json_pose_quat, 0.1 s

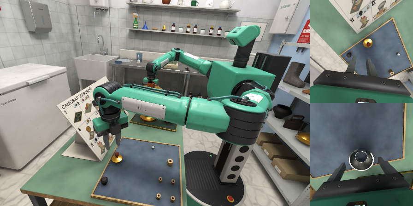R 563 -236 89, 0 0 -100, -98 21 0, 102. L 689 430 145, 0 -1 -100, -79 -61 1, 31. Base. Camera 557 852 541, -3 -90 -44, -100 0 8
{"right": {"position": [0.563, -0.236, 0.089], "rotation": [0.000, 0.628, -0.778, -0.002], "gripper": 0.102}, "left": {"position": [0.689, 0.430, 0.145], "rotation": [0.005, 0.897, -0.442, 0.001], "gripper": 0.031}, "base": [0.000, 0.000, 0.000]}

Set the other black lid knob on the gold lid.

{"right": {"rotation": [0.000, 0.628, -0.778, -0.001]}, "left": {"position": [0.701, 0.473, 0.120], "rotation": [0.002, 0.901, -0.434, 0.003]}}
